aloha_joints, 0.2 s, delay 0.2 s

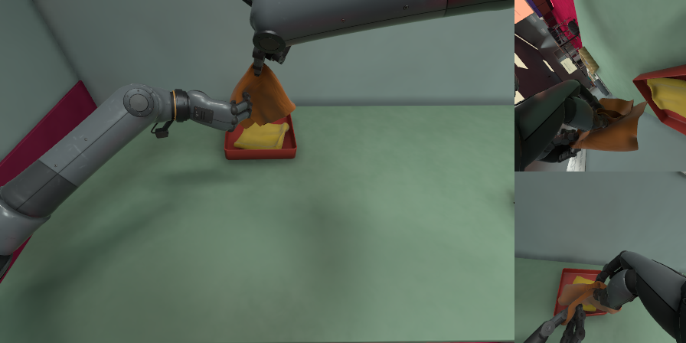R joints 124 50 -108 102 86 -59 111, 648 -6 291, 9 29 -95, 91 -42 -4, 0, tips 16 39 122, 24 54 123, 6 45 63, -14 43 56. L joints 35 51 -27 113 101 -42 -125, 626 38 208, 82 -54 -17, 57 80 18, 0, tips 16 -39 125, 24 -53 126, 6 -53 126, -13 -49 121. Torso joints 584. Base. Head 0 49. Camera 129 0 537, 66 0 -75, 0 -100 0
[0.618, 0.891, -0.464, 1.968, 1.756, -0.734, -2.180, 0.00, 0.016, -0.039, 0.125, 0.024, -0.053, 0.126, 0.006, -0.053, 0.126, -0.013, -0.049, 0.121, 2.169, 0.876, -1.880, 1.778, 1.496, -1.037, 1.930, 0.00, 0.016, 0.039, 0.122, 0.024, 0.054, 0.123, 0.006, 0.045, 0.063, -0.014, 0.043, 0.056, 0.584, 0.000, 0.000, 0.000, -0.001, 0.849]

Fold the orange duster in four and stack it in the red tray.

[0.708, 0.973, -0.458, 1.985, 1.834, -0.853, -1.998, 0.00, 0.019, -0.065, 0.114, 0.023, -0.037, 0.119, 0.006, -0.044, 0.121, -0.013, -0.048, 0.121, 2.172, 0.864, -1.829, 1.716, 1.623, -1.093, 1.857, 0.00, 0.018, 0.050, 0.118, 0.023, 0.044, 0.119, 0.006, 0.045, 0.063, -0.013, 0.043, 0.057, 0.584, 0.000, 0.000, 0.000, -0.001, 0.850]
